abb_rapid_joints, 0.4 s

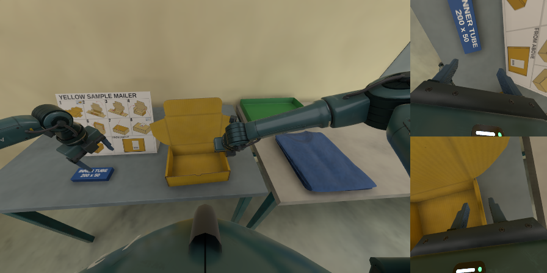R joints 99 25 -121 107 -125 58 -88, 509 -84 99, 51 4 -86, 9 -100 1, 44. L joints 84 77 -92 105 -98 75 -84, 441 405 126, 15 1 -99, 91 -40 13, 89. Torso joints 410. Base. Head 0 43. Camera 112 0 543, 73 0 -68, 0 -100 0
T_ROB_R: MoveAbsJ [99.3,25.5,-121.4,107.2,-124.7,58.4,-88.3], vmax, fine, tool0;
T_ROB_R: g_MoveTo 43.9;
T_ROB_L: MoveAbsJ [83.7,76.7,-92.4,104.8,-98.4,75.1,-84.3], vmax, fine, tool0;
T_ROB_L: g_MoveTo 88.8;
Set_torso [409.9];
Set_base [0.0,0.0,0.0];
Set_head [0.0,42.9];

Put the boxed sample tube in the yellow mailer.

T_ROB_L: MoveAbsJ [79.8,75.3,-92.3,85.8,-91.4,77.4,-79.1], vmax, fine, tool0;
T_ROB_L: g_MoveTo 89.7;
